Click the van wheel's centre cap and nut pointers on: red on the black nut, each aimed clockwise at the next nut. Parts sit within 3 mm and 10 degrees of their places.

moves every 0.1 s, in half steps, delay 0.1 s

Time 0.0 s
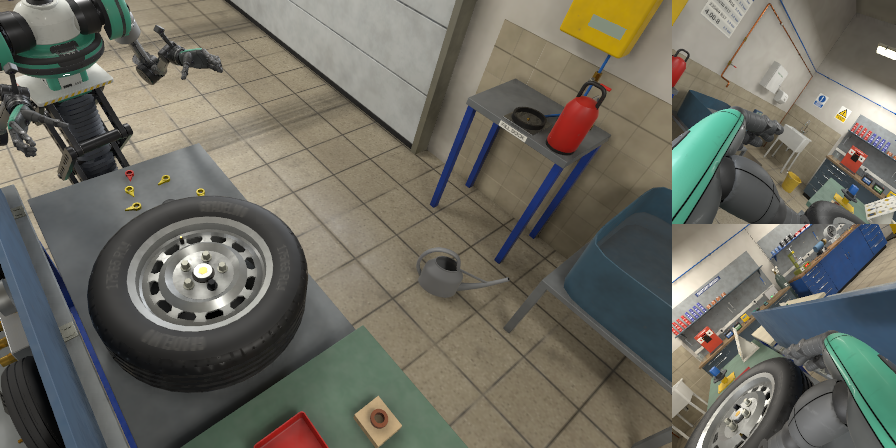C548 R327697496594519470472489405096t515488623i521606624m504606625r487607622l472604602e233752558 L409693590529508405410537476096t515512623i521394624m504394625r487393622l472396602e334753683

hold
L506506500500496506500
L514518500501490516500
L520528500503484523500
L525534500504480527500
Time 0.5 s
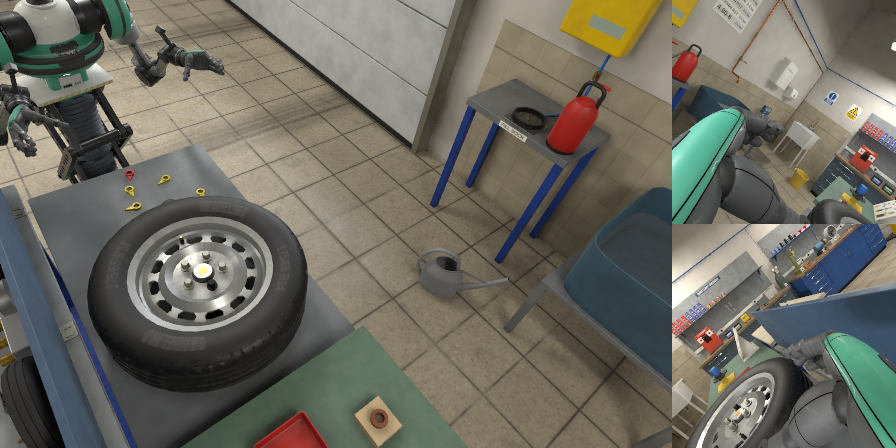C548 R327698496594519470472489405096t515488623i521606624m504606625r487607622l472604602e233752558 L411695591533510406409530472096t515512623i521394624m504394625r487393622l472396602e333754680

L528536500504480530500e505506459
L528538500504480533500e523498472
L530538502504478533500e531494478
L530536502504478530500e536492476
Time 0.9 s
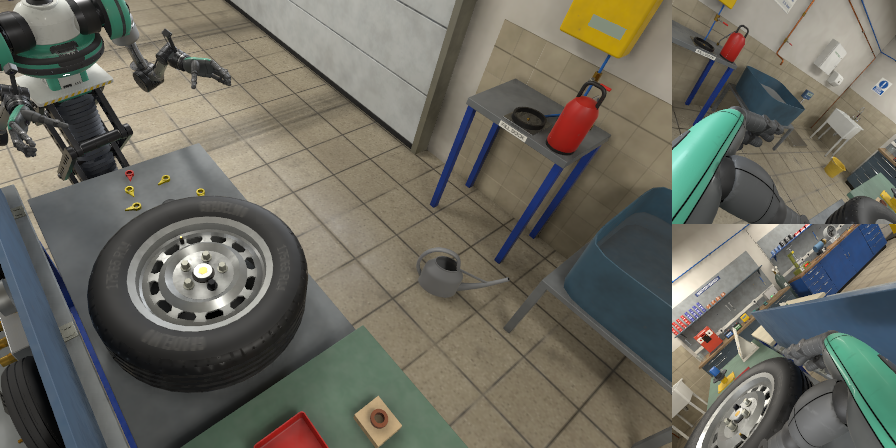C548 R327698496594519470472489405096t515488623i521606624m504606625r487607622l472604602e233752558 L418704591543521412410510458096t515512623i521394624m504394625r487393622l472396602e333755672

L530536499504478530500e530494465
L530536499505480531500e527492459
L530534499505480531500e537486469
L531536500504478530500e538486468
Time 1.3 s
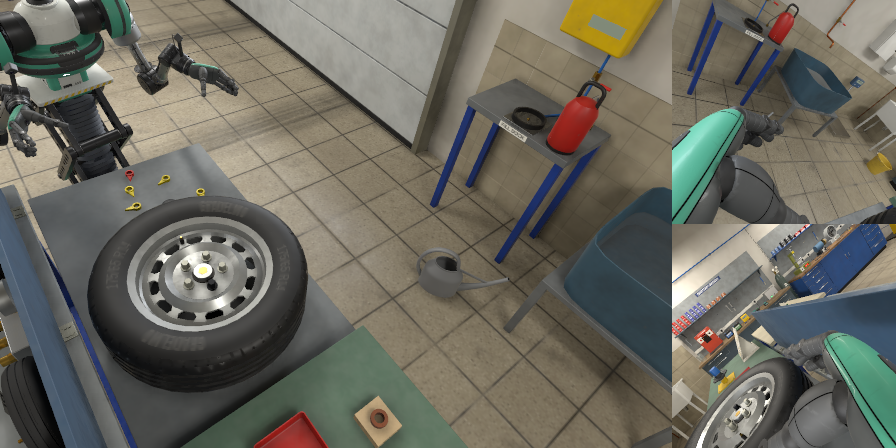C548 R327697496594519470472489405096t515488623i521606624m504606625r487607622l472604602e233752558 L425712591550534420417491445096t515512623i521394624m504394625r487393622l472396602e340754665

L531536500503478531500e531486461
L531536500504480533500e538482468
L531536500505480531500e543476472
L533538502505478531500e534478463
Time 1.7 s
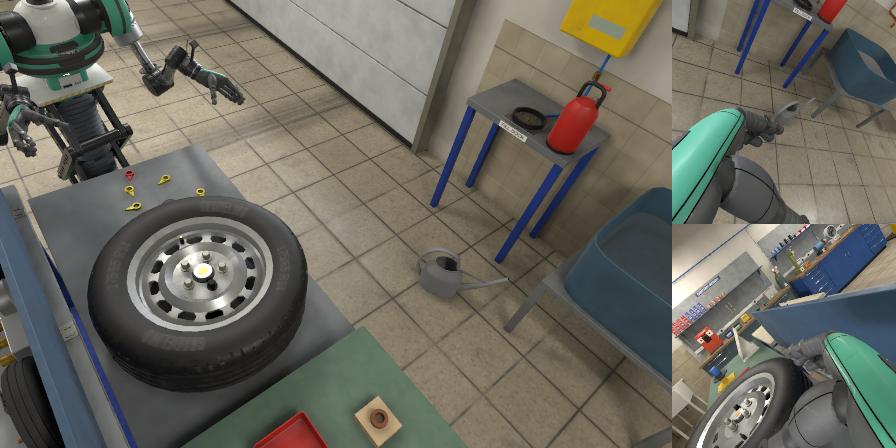C548 R327698496594519470472489405096t515488623i521606624m504606625r487607622l472604602e233752558 L432721592553547429431475432096t515512623i521394624m504394625r487393622l472396602e348750658

L531536500504478530500e527478456
L530536499504478530500e536474468
L531536500504480533500e541468473
L533534502504480533500e536468468
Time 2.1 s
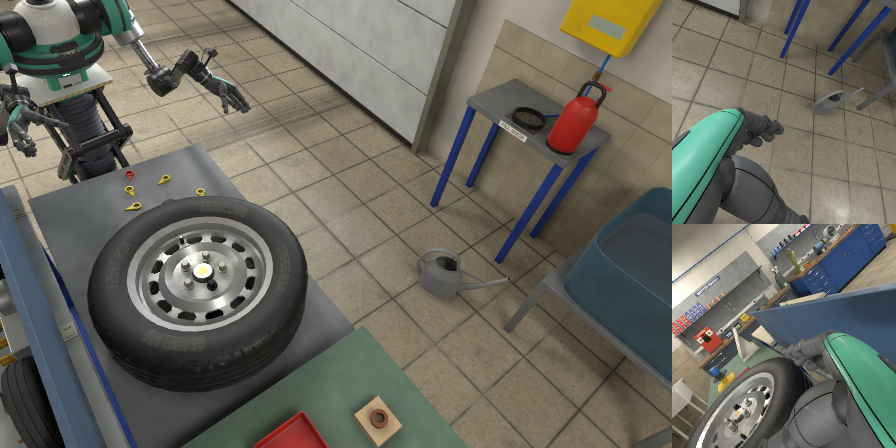C548 R327698496594519470472489405096t515488623i521606624m504606625r487607622l472604602e233752558 L438729592551561439450463421096t515512623i521394624m504394625r487393622l472396602e355746651

L533536502504478530500
L533538499504478530500e529466463
L533536499504480530500e538458473
L534534503504480530500e540454478
